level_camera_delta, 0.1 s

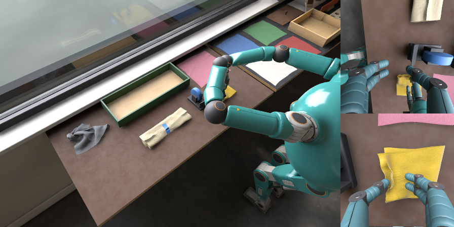R 285 1081 987, 0 100 -1, 74 1 67, 33, tips 0 -25 146, 12 25 147, -12 25 147. L 227 980 851, 1 100 0, -64 1 77, 37, tips 0 27 145, 12 -26 146, -12 -26 146. Base. Camera 1119, -2 80 60, 100 2 0

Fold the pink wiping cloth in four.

R497500498500500500509t500495500i500505500m500505500 L500500500500500500501t500501500i500500500m500500500 B500500500
